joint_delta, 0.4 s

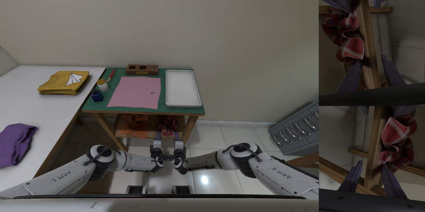R joints 40 13 -122 63 -22 -64 45, 484 -121 409, 84 -4 -54, 54 -2 84, 48. L joints 39 -4 -124 47 -16 -60 42, 489 8 408, 84 -3 -54, -54 2 -84, 48. Torso joints 204. Base. Head 0 50. Camera 146 0 1169, 64 0 -77, 0 -100 0

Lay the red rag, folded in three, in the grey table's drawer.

R495500492506500491505499 L495506498516495486502499 B500500500
